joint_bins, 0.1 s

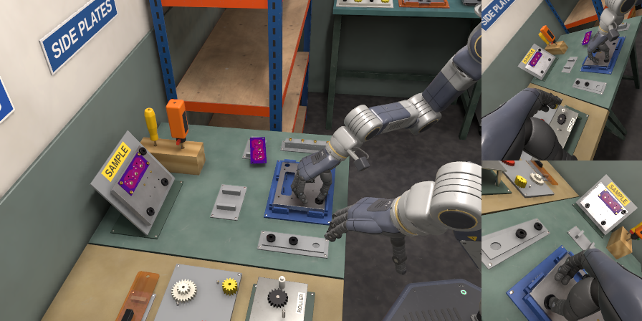R joints 44 29 -73 101 8 -77 35, 503 -129 43, 0 0 -100, 100 2 0, 27, tips 15 25 125, 24 67 126, 6 68 126, -10 41 65, -22 39 59. L joints 33 51 -19 99 57 -115 -28, 480 221 253, 0 0 -100, -62 78 0, 96, tips 15 12 123, 21 -106 124, 4 -106 125, -13 -107 122, -28 -104 102. Torso joints 586. Base. Camera 702 708 864, -2 -78 -63, -100 7 -6

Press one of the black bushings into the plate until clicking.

129 126 127 126 126 131 127 70 128 128 128 128 128 128 128 128 128 128 128 128 128 128 128 128 128 128 127 128 128 128 255 128 128 128 128 128 128 128 128 128 128 128 128 128 128 128 128 128 128 128
